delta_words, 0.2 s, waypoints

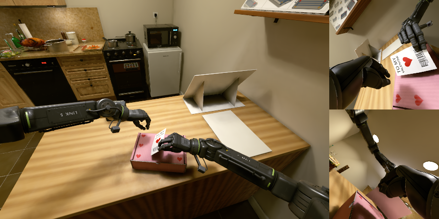R -14 458 314, -87 48 13, -49 -87 -4, 0, tips 12 38 103, 20 44 105, 4 45 104, -8 36 47, -18 35 43. L -87 443 415, 23 97 10, -87 25 -41, 1, tips 13 -32 105, 20 -46 106, 5 -46 106, -8 -34 56, -18 -33 50. Base. Head -4 39. Camera 1437, 0 63 77, 100 0 0

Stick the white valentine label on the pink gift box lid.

R left 3 down 2 near 1 tipaway 0 open 1t504527484i494479487m499481487r500500500l500500500 L left 1 near 1 tipaway 0 close 1t500496499i500503499m500503499r500500500l501500500
